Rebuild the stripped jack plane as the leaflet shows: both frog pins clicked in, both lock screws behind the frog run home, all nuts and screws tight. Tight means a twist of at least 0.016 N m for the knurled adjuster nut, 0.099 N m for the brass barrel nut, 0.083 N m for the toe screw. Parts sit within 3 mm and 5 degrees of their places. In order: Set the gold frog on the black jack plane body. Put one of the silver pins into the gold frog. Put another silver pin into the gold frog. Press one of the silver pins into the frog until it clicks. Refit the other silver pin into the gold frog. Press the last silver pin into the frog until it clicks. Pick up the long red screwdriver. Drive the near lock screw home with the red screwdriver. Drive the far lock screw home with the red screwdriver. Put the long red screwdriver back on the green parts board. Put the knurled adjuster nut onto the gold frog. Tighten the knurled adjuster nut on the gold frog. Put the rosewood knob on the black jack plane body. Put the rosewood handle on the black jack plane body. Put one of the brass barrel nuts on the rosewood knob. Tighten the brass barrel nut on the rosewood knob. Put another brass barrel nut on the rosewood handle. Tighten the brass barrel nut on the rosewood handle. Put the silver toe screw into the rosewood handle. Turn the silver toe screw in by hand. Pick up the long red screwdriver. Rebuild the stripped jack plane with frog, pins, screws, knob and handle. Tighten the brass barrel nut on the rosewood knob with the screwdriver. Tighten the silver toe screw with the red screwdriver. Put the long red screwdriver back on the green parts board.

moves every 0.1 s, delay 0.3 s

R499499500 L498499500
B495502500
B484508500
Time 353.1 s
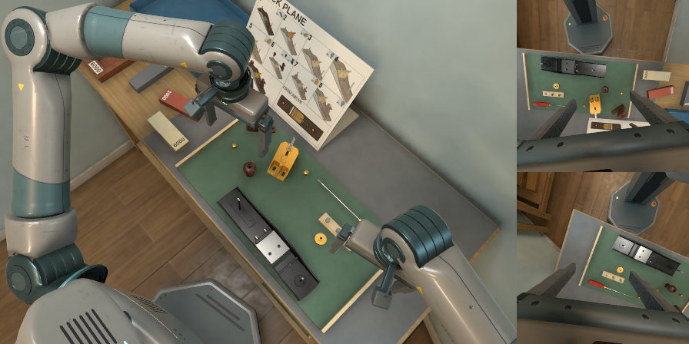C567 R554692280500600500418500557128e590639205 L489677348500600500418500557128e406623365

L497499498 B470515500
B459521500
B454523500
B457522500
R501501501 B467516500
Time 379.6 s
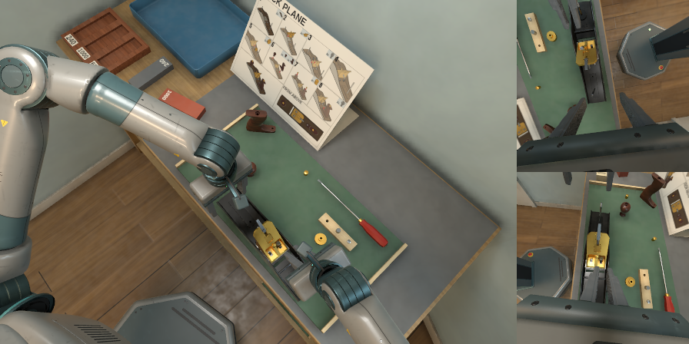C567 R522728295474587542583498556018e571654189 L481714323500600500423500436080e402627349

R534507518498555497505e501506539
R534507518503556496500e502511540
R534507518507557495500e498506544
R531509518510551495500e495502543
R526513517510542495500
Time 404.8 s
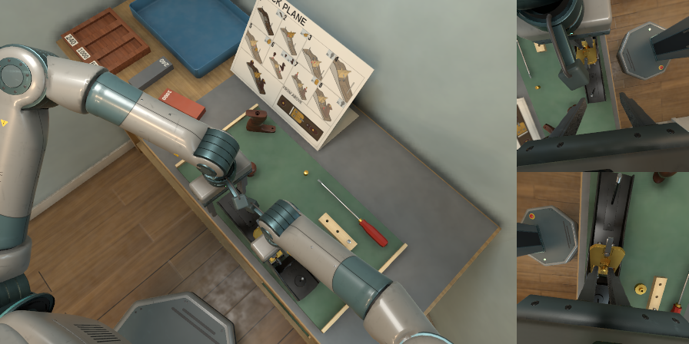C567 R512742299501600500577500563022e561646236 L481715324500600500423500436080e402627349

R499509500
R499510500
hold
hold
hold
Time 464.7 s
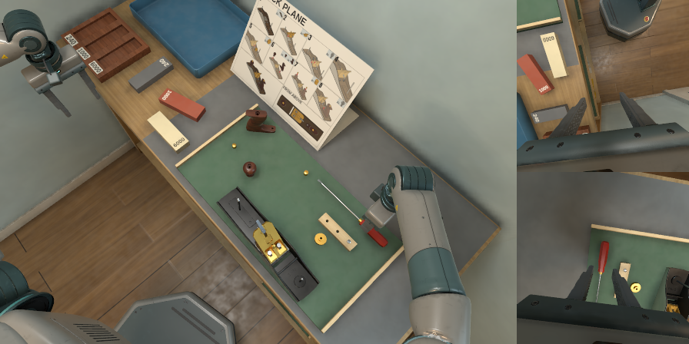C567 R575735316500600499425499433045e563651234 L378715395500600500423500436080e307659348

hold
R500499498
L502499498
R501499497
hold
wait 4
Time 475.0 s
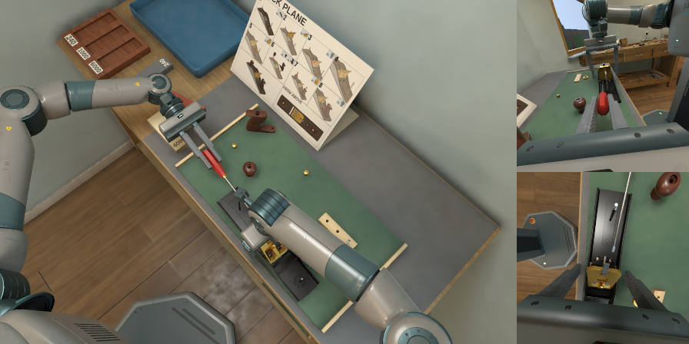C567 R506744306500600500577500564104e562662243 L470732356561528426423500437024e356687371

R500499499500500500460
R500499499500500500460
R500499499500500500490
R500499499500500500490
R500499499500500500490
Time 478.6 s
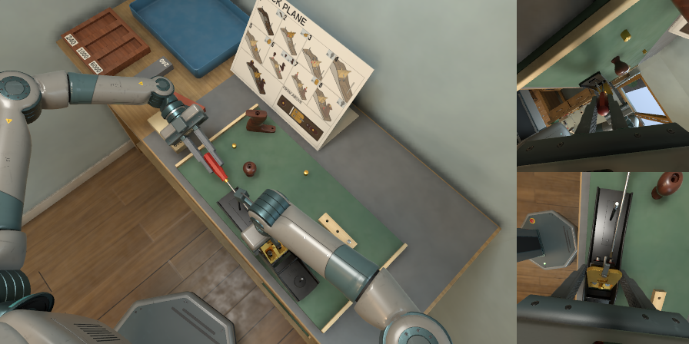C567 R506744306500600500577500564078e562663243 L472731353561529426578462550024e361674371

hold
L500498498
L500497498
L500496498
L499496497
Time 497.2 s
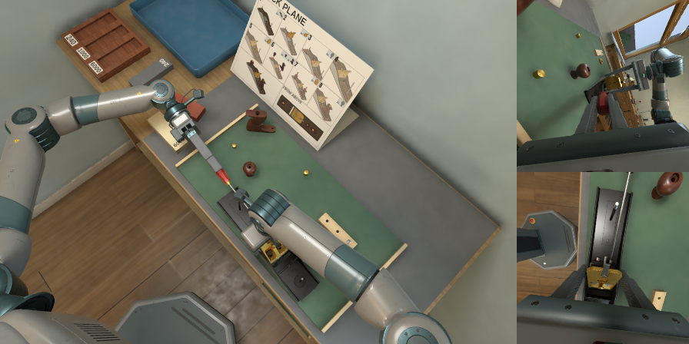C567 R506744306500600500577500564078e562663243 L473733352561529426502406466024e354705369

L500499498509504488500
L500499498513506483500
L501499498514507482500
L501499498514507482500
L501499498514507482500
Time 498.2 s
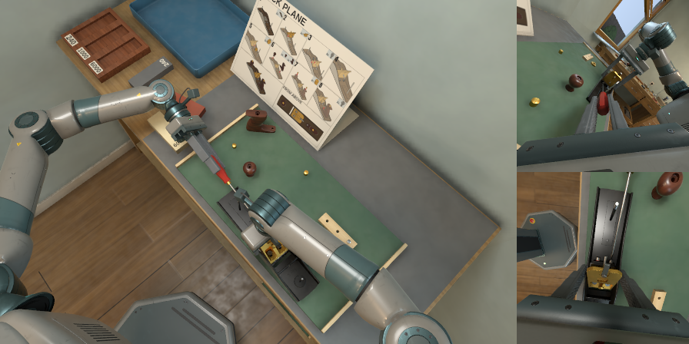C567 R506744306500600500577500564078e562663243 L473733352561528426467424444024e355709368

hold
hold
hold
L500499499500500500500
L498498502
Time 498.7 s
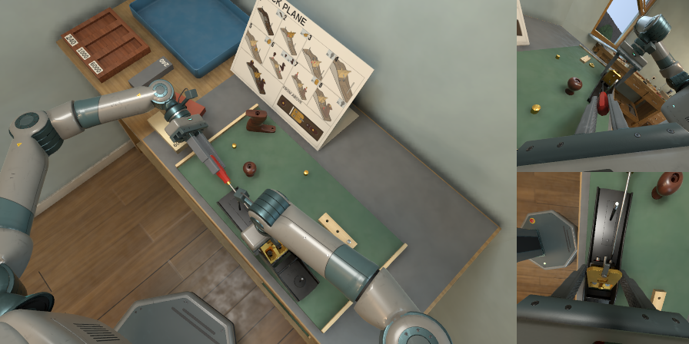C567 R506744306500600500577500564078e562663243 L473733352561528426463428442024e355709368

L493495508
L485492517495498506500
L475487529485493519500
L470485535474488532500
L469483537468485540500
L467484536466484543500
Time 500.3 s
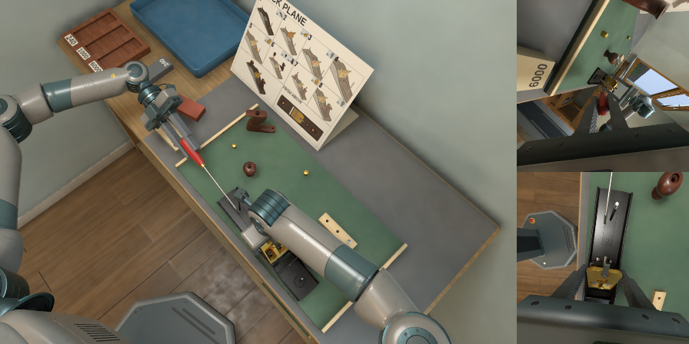C567 R506744306500600500577500564078e562663243 L457727361561528426570438534024e344692368

L508503488465483543500
L504501493470486537500
L502500496481491524500
hold
hold
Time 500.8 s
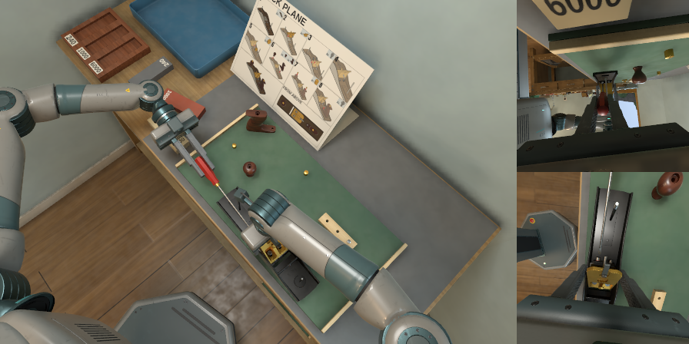C567 R506744306500600500577500564078e562663243 L466731350561528426574513566024e349686370

hold
hold
L499502497500500500500
L499506496
L499506495
L501504496
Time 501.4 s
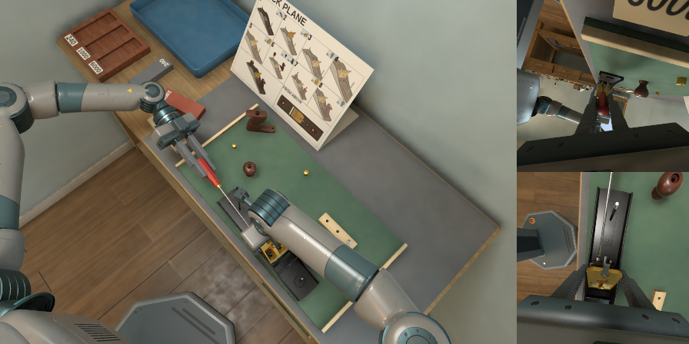C567 R506744306500600500577500564078e562663243 L466731349561529426563539567024e350683370

hold
L501499498
L501498498
L501496499
hold
L501495499
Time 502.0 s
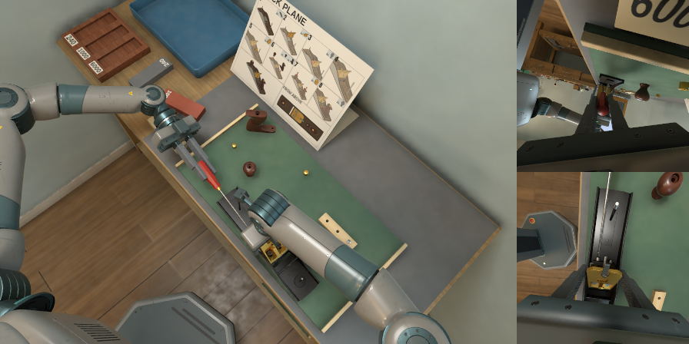C567 R506744306500600500577500564078e562663243 L466733348561529426563539567024e350684370

L501497498
L501499498
L501500497
L500501498
hold
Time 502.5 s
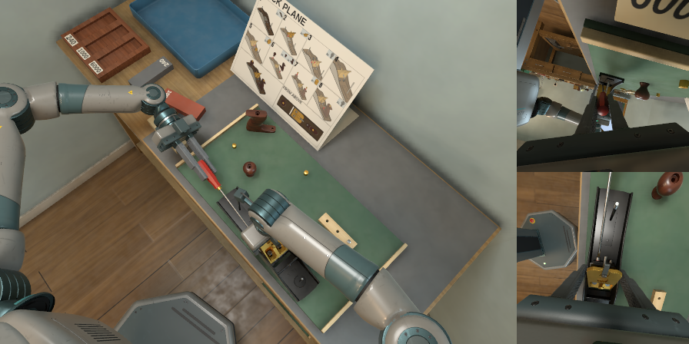C567 R506744306500600500577500564078e562663243 L467732348561529426563539567024e351684370

L500500498
hold
hold
L500499498513506484500
L501499498526512468500
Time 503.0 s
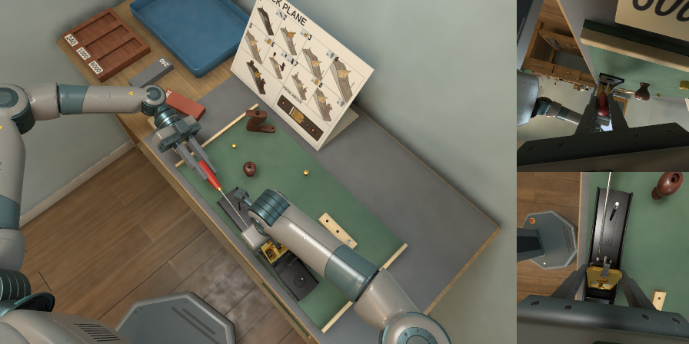C567 R506744306500600500577500564078e562663243 L467733348561528426563539567024e351684370

L501499498537517455500
L501500498540519451500
L501500498541519450500e498524498
L501500498541519450500
L501499498541519449500
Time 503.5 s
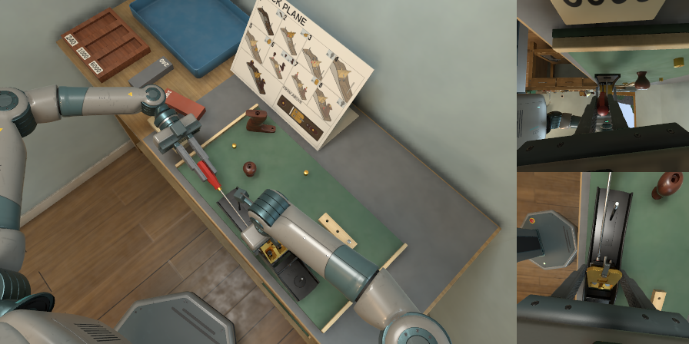C567 R506744306500600500577500564078e562663243 L467733348561529426577504564024e349688370

L501499498541519449500
L501499498541519449500
L502499498541519449500e502522497
L502499497541519449500
L502499497541519449500
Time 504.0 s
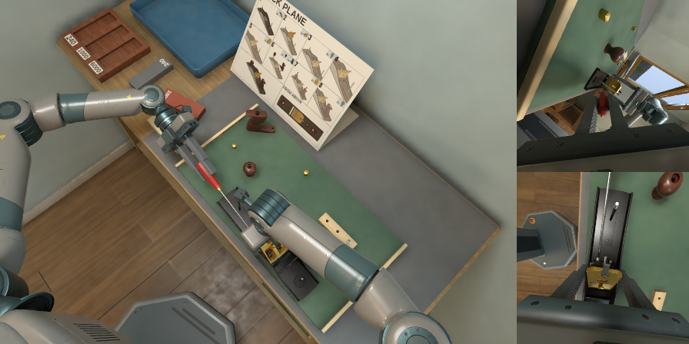C567 R506744306500600500577500564078e562663243 L467733348561528426560423520024e347698368

L501498497541519449500
L501499497541519449500
L501499497541519449500e502521495
L501499497541519449500
L501499497541519449500
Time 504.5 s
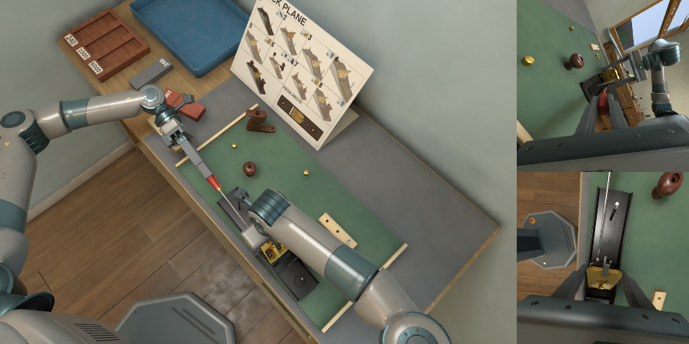C567 R506744306500600500577500564078e562663243 L467732348560529425491410458024e347707367

L501499497541519449500
L501499497541519449500
L501499497541519449500
L500499497541519449500e507523493
L500500497541519449500
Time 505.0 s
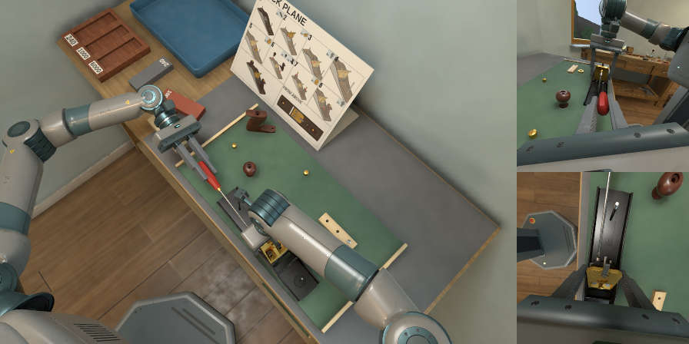C567 R506744306500600500577500564078e562663243 L467732347560529426429477433024e348716364

L501500497541520449500
L501500498541520449500
L501500498541520449500e510522492
L501500497539518452500
L501499497528513466500
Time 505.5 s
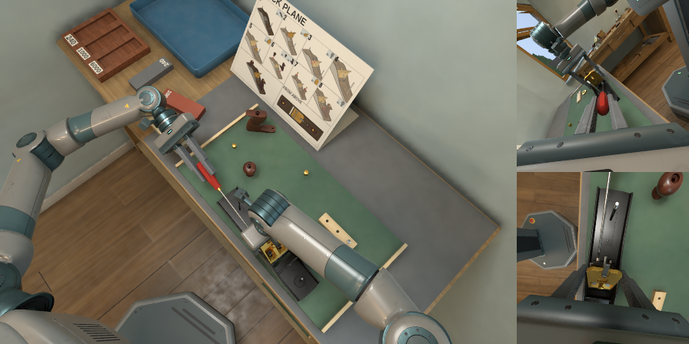C567 R506744306500600500577500564078e562663243 L467733347561529426431565468024e349726361

L501499497515507481500
hold
hold
hold
hold
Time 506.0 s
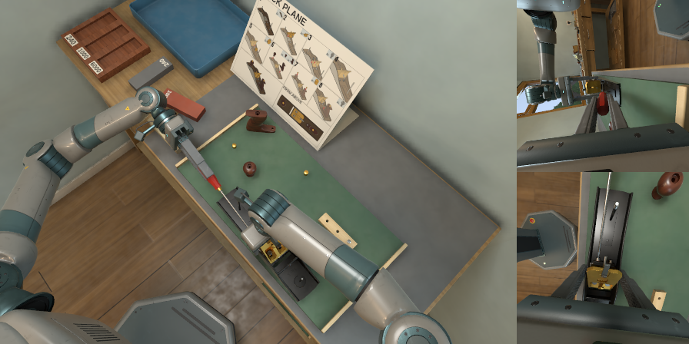C567 R506744306500600500577500564078e562663243 L467733347561529426478596519024e352733359

L500498500498499503500
L498497502494498508500
L497496503483492521500
L497496503471487535500
L498497502463482545500
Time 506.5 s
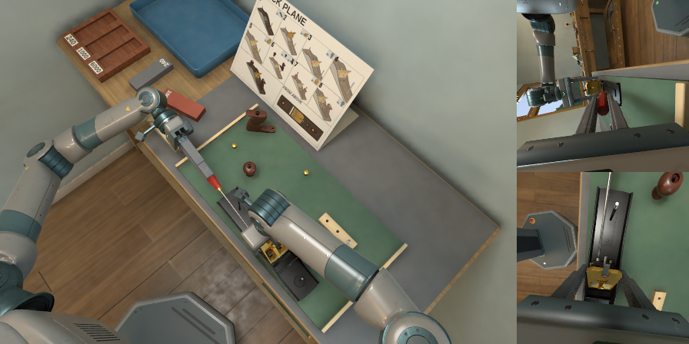C567 R506744306500600500577500564078e562663243 L467733347561528426479596519024e352733359

L500498500460481550500e495477509
L500498499459480551500
L501498499458480551500
L501498499458480551500
L501499500458480551500e499478508
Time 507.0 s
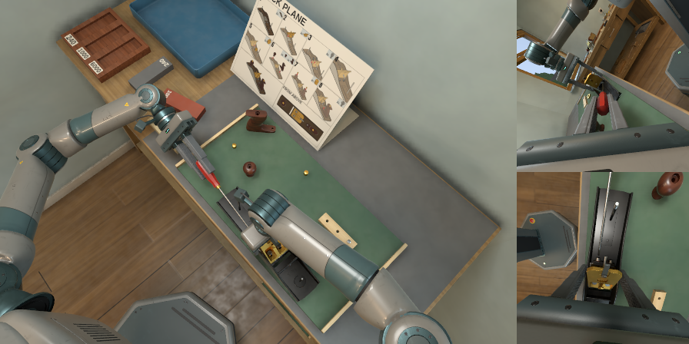C567 R506744306500600500577500564078e562663243 L466732349561529426433569472024e350727361

L501499500458481551500
L501499500459480552500
L500499500459480552500
L501499499459480552500
L501499499458480551500e501478506
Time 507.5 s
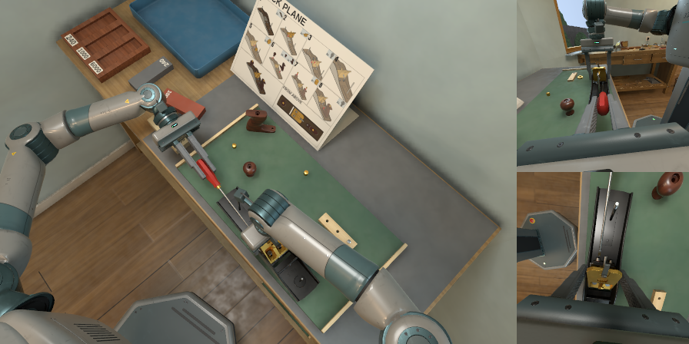C567 R506744306500600500577500564078e562663243 L466732349561528426427482434024e348718364

L501499499458480551500
L500499500458480551500
L500499500459480551500
L500500500459481551500
L500500499459481552500e506478505
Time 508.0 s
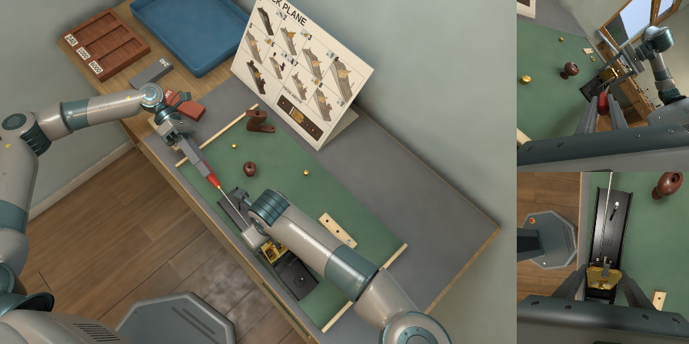C567 R506744306500600500577500564078e562663243 L467732349561528426488411457024e347708366

L500500499458481552500
L501499499459480552500
L500499499459480552500e506476504
L500499499459480551500
L500499499458480551500
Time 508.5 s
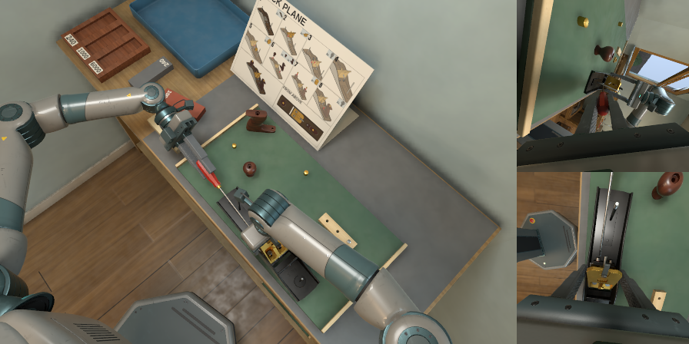C567 R506744306500600500577500564078e562663243 L467732349560528425560422519024e348700368

L500500498458481551500e509476503
L500499498458481552500
L500499499459481552500
L500499499459481552500
L500499499459481551500
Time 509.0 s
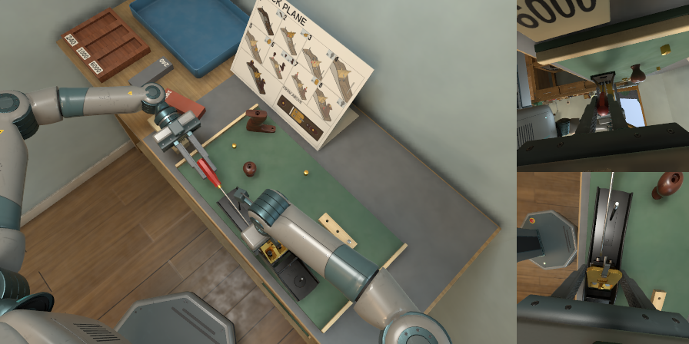C567 R506744306500600500577500564078e562663243 L467733349561528426576504564024e349690369

L500499498459480551500
L500498499459480551500e516474501
L500498498458480552500
L500498498460482549500
L500499499472487535500
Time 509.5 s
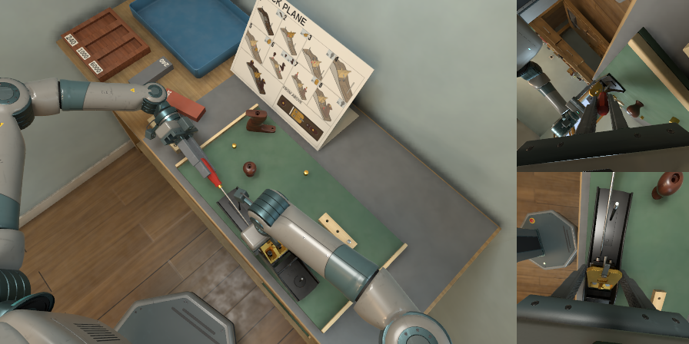C567 R506744306500600500577500564078e562663243 L467733349561528426523583551024e353680370

L500499499485493519500
hold
hold
hold
hold
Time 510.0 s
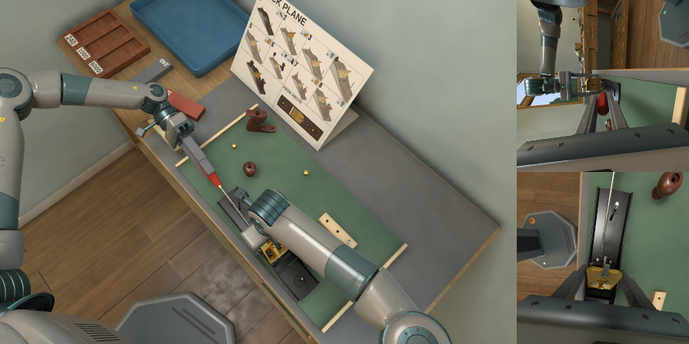C567 R506744306500600500577500564078e562663244 L467732349561529426468594510024e358670370

L499499497500500500500
L499499495499500500500
L499499494
L500500495
hold
L501499497
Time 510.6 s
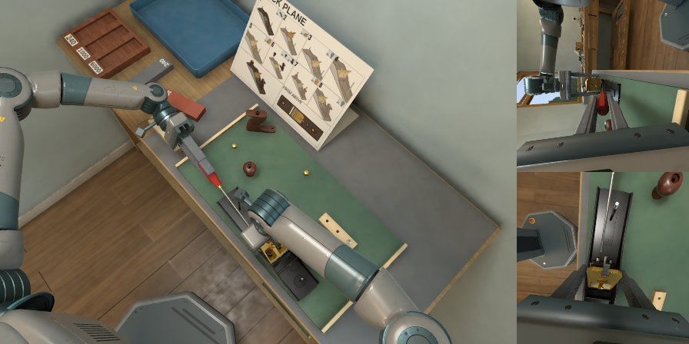C567 R506744306500600500577500564078e562663243 L467733349561529426467594509024e358670370

L500499497
L499498496
L498498495
L498498495
L500499496
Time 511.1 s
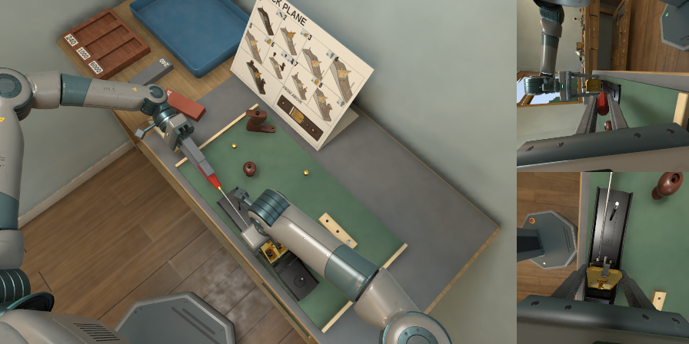C567 R506744306500600500577500564078e562663243 L467733348561528426467594509024e358670370

L501499497
L502499498
L502499499
hold
hold
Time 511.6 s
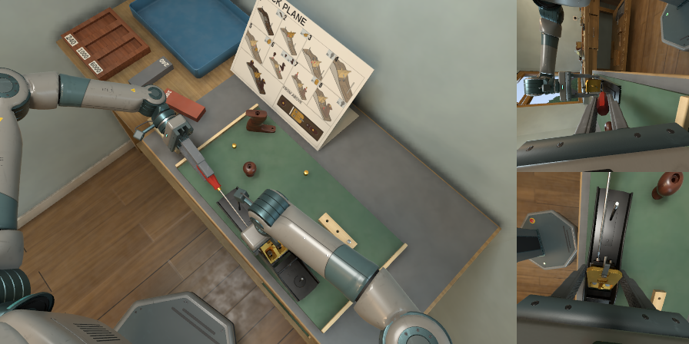C567 R506744306500600500577500564078e562663243 L467733347561528426467594509024e357670370

hold
L501499497513506484500
L501499497527512468500
L501499497537517454500
L501499497540519450500e490528501
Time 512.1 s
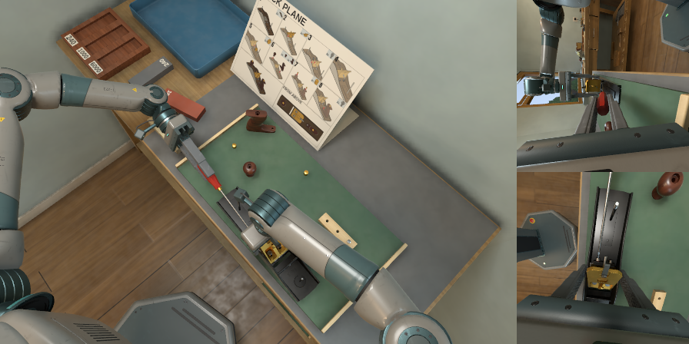C567 R506744306500600500577500564078e562663243 L467733347561528426467594509024e358670370

L501500498541520449500
L501499498541520448500
L501499497541520448500
L500499497541520448500e494527499
L500499497541520448500
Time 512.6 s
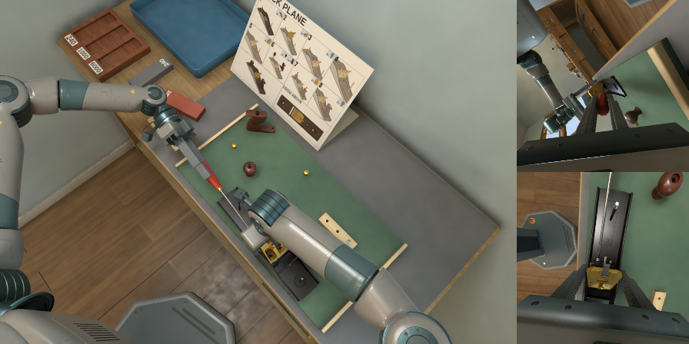C567 R506744306500600500577500564078e563663243 L467733347561529426526581553024e353678370

L501499497541520448500
L501499497541520448500
L500499498541520448500
L500499497541520448500e500524498
L501499497541520449500
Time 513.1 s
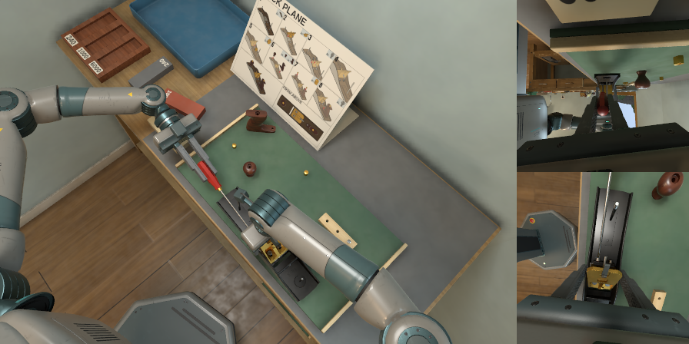C567 R506744306500600500577500564078e562663243 L467733347561529426577502564024e349689370

L501499497541520449500
L501499497541520449500
L501500497541520448500
L501500497541520448500
L501500497541520448500
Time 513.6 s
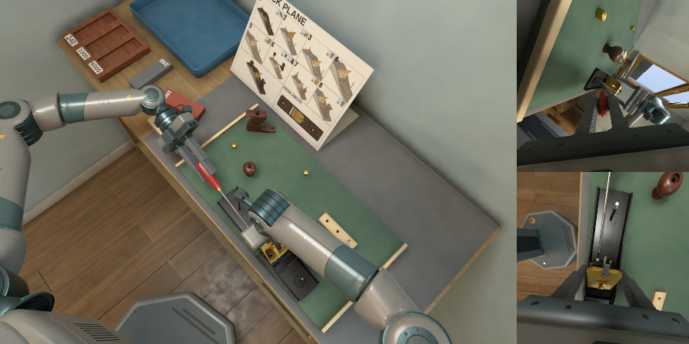C567 R506744306500600500577500564078e562663243 L467732347561529426559421518024e347698368

L501500497541520449500e503524495
L501499497541520449500
L501499497541520449500
L501500497541520448500e505522495
L501500497541520448500
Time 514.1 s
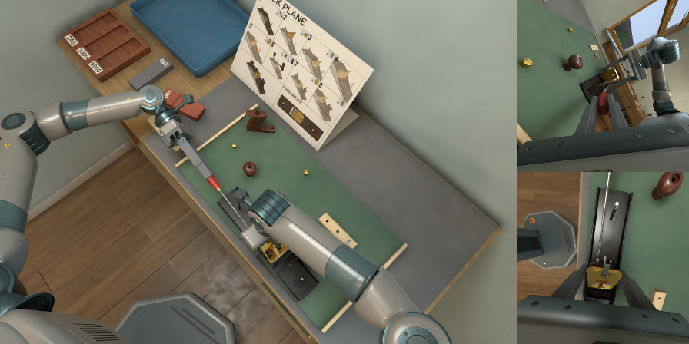C567 R506744306500600500577500564078e562663243 L467733347561529426488411456024e347709366

L501500497541520448500
L501499497542520449500
L500499497542520448500
L500500497541520448500
L500500498541520449500e509523492
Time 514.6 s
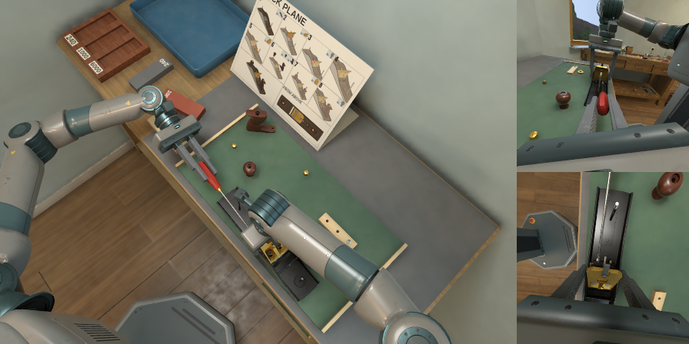C567 R506744306500600500577500564078e562663243 L467733347561528426428480434024e348717364

L501500498539519452500
L501499497528513465500
hold
L501499497506503492500
hold
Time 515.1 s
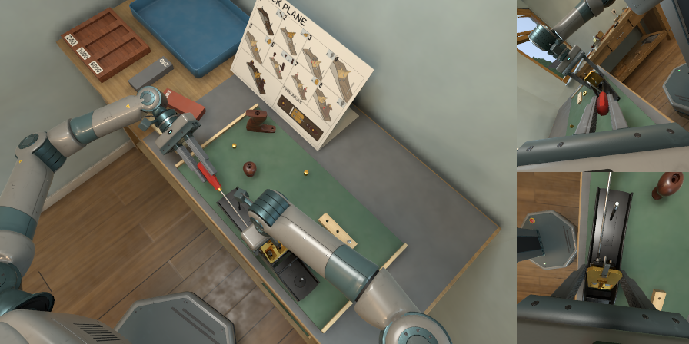C567 R506744306500600500577500564078e562663243 L467733347561529426432567470024e350727361

hold
hold
L501499498504502495500
L501499498508504489500
L501499498512506485500
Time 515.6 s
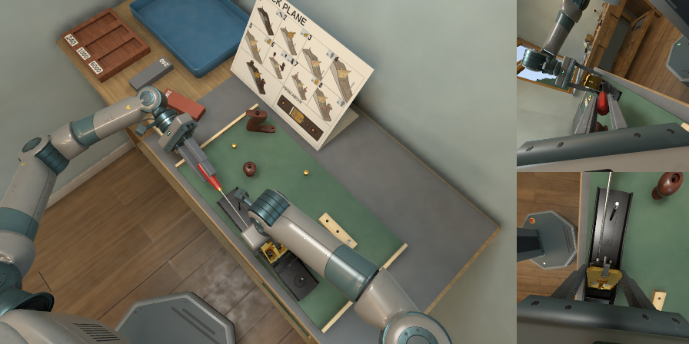C567 R506744306500600500577500564078e562663243 L467733347561529426443581485024e351729360

L501499497513506483500
L501499497514507482500
L501499497514507482500
L501499498514507482500e506506498
L501500497514507483500
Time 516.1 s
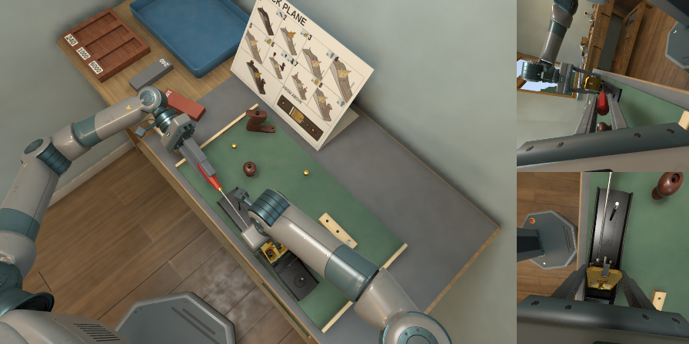C567 R506744306500600500577500564078e562663243 L467733347561529426454589497024e352731360

R500499499 L500499499500500500500
hold
hold
hold
hold
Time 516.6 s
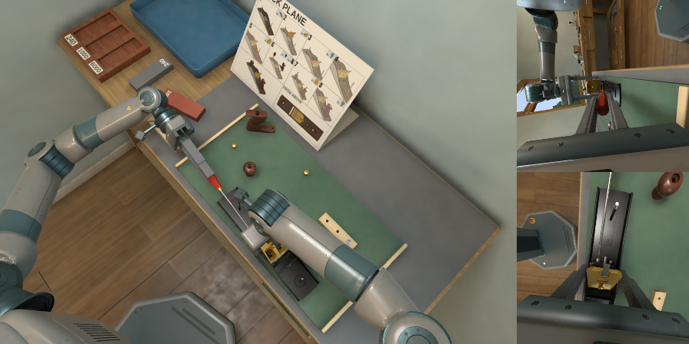C567 R506744306500600500577500564078e562663243 L467733347560529426474595516024e353733359

R500499499500500500526
L499498500
R500498498 L497498501499499501500
R500489498 L495497504491495511500
R499476498 L492494507482491522500
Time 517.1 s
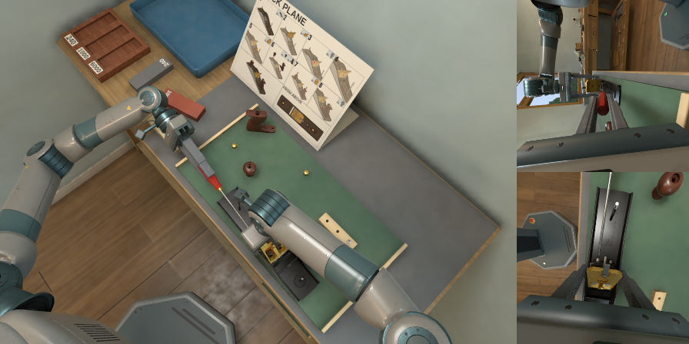C567 R506744306500600500577500564090e562663243 L467733347560529426468594510024e353732359

R499459499 L488487513475488531500
R499445499 L486480515472487534500
R499437500e493468494 L486471515471487535500
R497435502500500500492e490465496 L488465512471486535500
R487439512502500501500 L493460507471486536500
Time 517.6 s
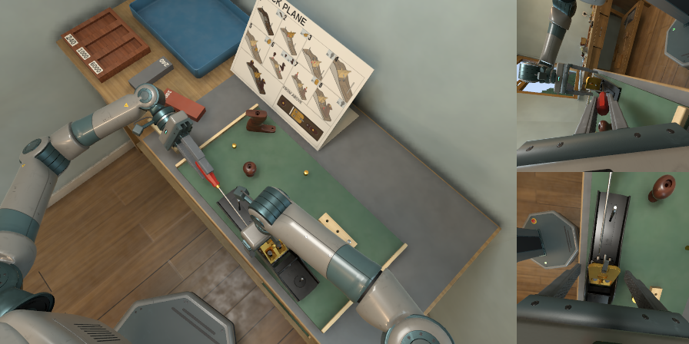C567 R506738306500600500577500564104e562659242 L465731350561529426450586492024e350729360

R476446524504500503485 L496458503471486536500
R463458537505500505500 L499460500471487536500
R456469546507500506489 L500464499473487533500
R450477551508500506500e470491540 L500473499480491524500
R449480553508500506488e468493541 L500481499
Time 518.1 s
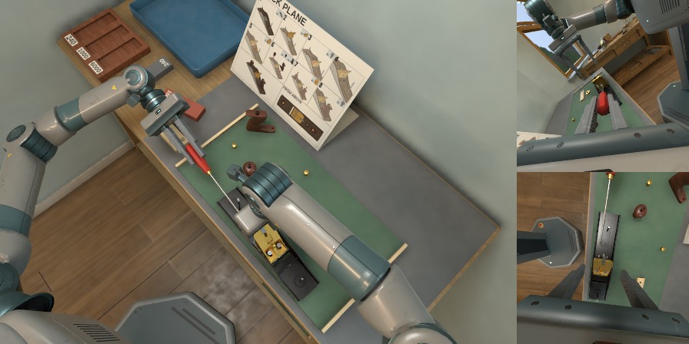C567 R503713309499600502577500564084e558646242 L461718354561529426422540452024e347716364

R448480554509500506500e466494540 L499489499
R448481554509501507489e466498539
R449486553509501507500e466502538 L500497498
R453493550509500507500e469506535
R464506539e476511529
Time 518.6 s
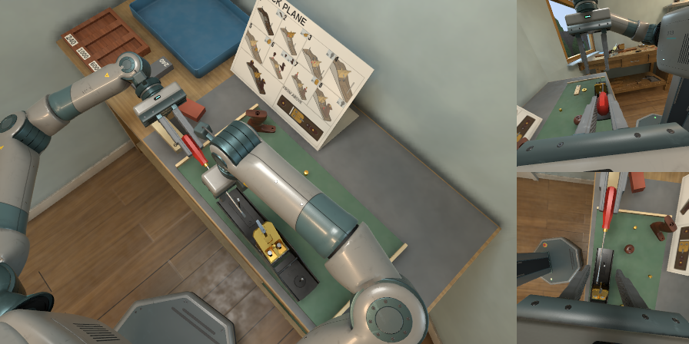C567 R483702330490599511577500564061e545641258 L461707355560529426422500437024e347708366

R476519526
R487527514
R493528508
R495522504
R497515502
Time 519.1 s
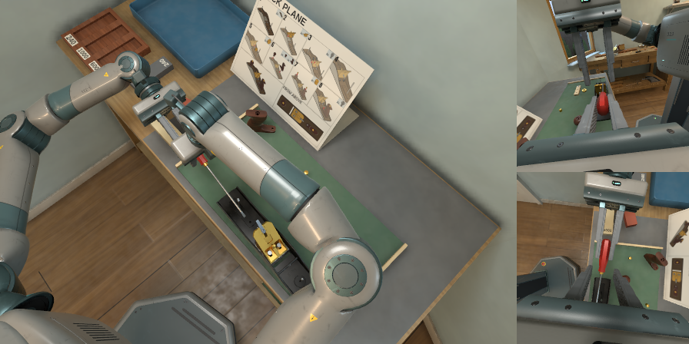C567 R465701349483596520577500564050e533643272 L461707355560528426422500437024e347708366

hold
R500503499501500500460
R500500499501500500460
R500499499500500500460
R501499499500500500490
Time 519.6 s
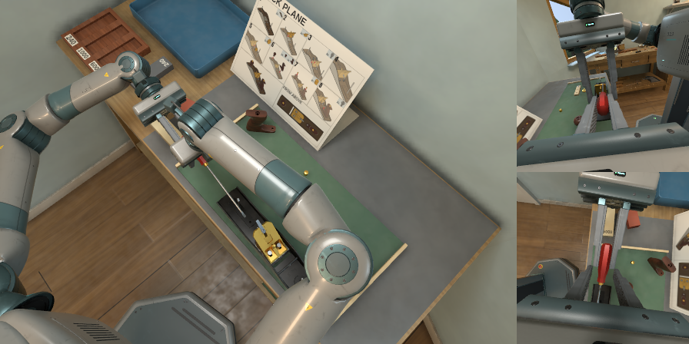C567 R463710352483596521577500564050e532648275 L461707355560528426422500437024e347708366

R500499499500500500490
R501499499500501500490
hold
hold
hold
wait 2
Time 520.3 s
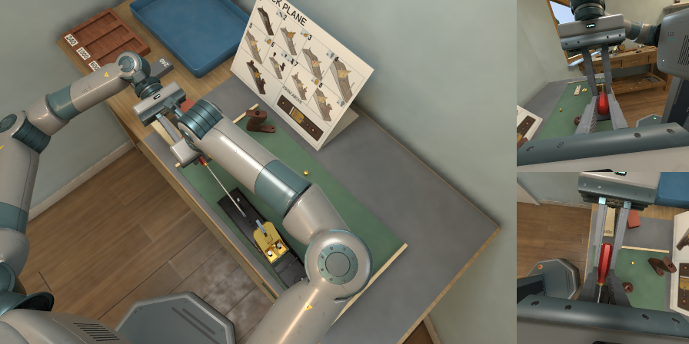C567 R463710352482596521577500564023e532648275 L461707355560528426422500437024e347708366

L500499498500500500524
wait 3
L497497502
L492494509e499494501
L483490519e495489501
L473487529e494488501
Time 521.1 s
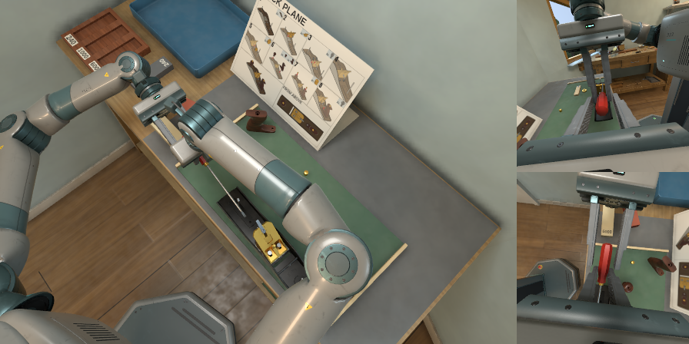C567 R463710352483596521578500563023e532648275 L461707355560528425422500437048e347708366

L465483533
L459480532
R506499496500504501500 L454478526
R516500493498511502500 L451478520
R531501488496522503500 L452478516
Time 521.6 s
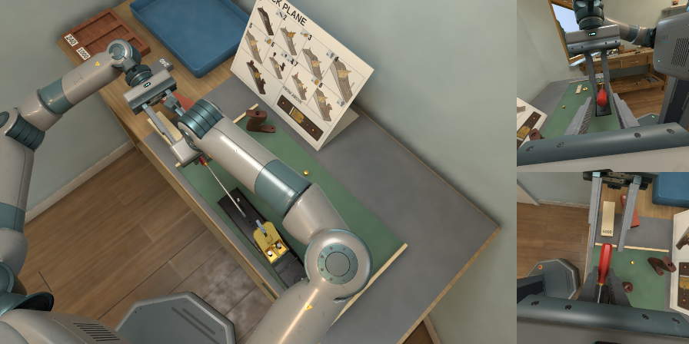C567 R463710352483596521578500563023e532648275 L453703363561528425422500437048e344704367

R547502483493533504500 L455479513
R559502480492541505500 L463482510
R565503478491546506500 L473487507
R566503478491547506500e527494466 L484492503
R567504478491548505500
